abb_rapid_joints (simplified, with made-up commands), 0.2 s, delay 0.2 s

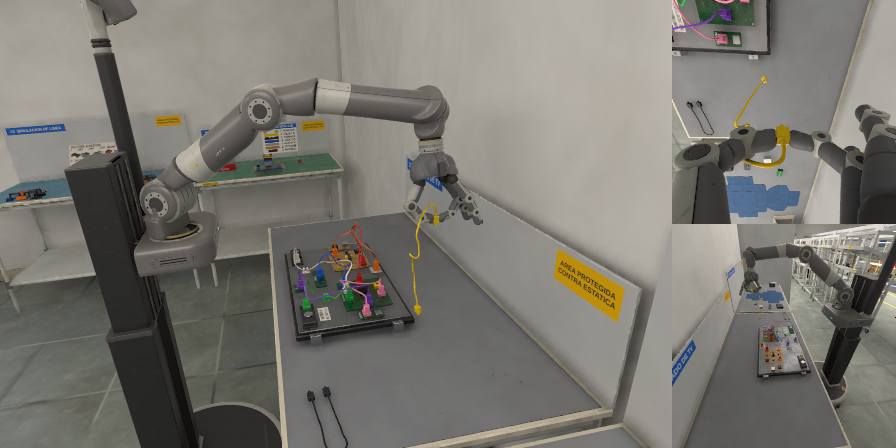R joints 23 48 7 51 -40 91 -40, 736 -281 352, 4 -15 -99, 100 -4 5, 11, tips 0 -20 157, 30 95 176, 0 14 160, -30 95 177. Torso joints 881. Base. Camera 302 -1188 739, 18 92 -36, 98 -21 -6
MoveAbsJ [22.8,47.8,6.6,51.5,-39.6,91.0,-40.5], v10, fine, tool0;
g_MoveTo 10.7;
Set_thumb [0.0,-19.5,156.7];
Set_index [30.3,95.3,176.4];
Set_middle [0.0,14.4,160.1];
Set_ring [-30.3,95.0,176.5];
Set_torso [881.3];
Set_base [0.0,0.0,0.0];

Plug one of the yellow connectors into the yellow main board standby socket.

g_MoveTo 0.0;
Set_thumb [0.0,-15.1,154.7];
Set_index [30.3,95.2,176.5];
Set_middle [0.0,5.5,155.4];
Set_ring [-30.3,94.9,176.6];
